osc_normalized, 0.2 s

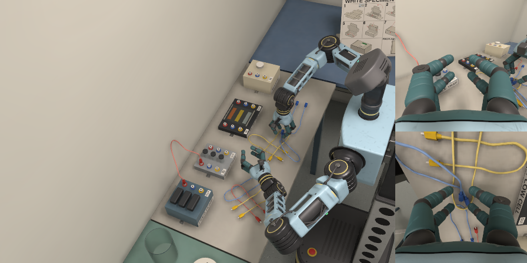R 396 -109 60, 1 4 -100, 99 -16 0, 26, tips 19 -21 131, 19 21 131, -19 21 131, -19 -21 131. L 459 121 155, 77 -64 0, -64 -77 0, 25, tips 19 21 131, 19 -21 131, -19 -21 131, -19 21 131. Base. Camera -8 1064 1615, 38 -51 -77, -88 -45 -13

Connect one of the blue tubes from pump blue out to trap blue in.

[-0.004, 0.009, 0.002, 0.009, 0.003, 0.042, 0.56, 0.000, 0.011, 0.001, 0.000, -0.008, 0.001, 0.000, -0.010, 0.001, 0.000, 0.009, 0.000, 0.000, 0.000, 0.000, 0.000, 0.000, 0.000, 0.54, 0.000, 0.000, 0.000, 0.000, 0.000, 0.000, 0.000, 0.000, 0.000, 0.000, 0.000, 0.000, 0.000, 0.000, 0.000]
